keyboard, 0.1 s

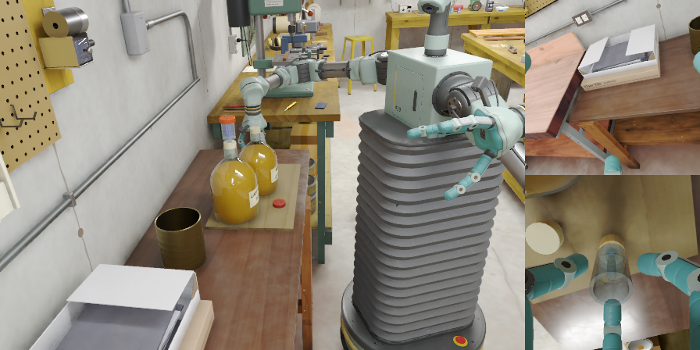R -65 644 1514, 0 100 0, -53 0 85, 49, tips 0 -32 146, 29 17 146, -28 16 146. L 295 324 706, -96 25 -15, -18 -7 98, 142, tips 0 82 147, 71 -41 147, -71 -41 147. Base. Camera 740, -3 45 90, 100 6 0

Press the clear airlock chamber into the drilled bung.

R> f4 x8 thumb 0 1 0 index -1 0 0 middle 1 0 0
